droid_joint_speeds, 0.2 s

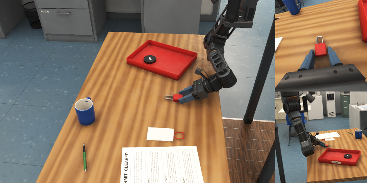R joints 57 31 -146 126 -40 -100 -94, 580 219 19, 83 0 -56, 0 -100 0, 45. Torso joints 338. Camera 615 1210 872, 14 -76 -64, -99 -14 -4

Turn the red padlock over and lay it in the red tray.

[0.00, 0.01, -0.03, -0.01, -0.03, 0.01, 0.06, 0.56, 0.000]
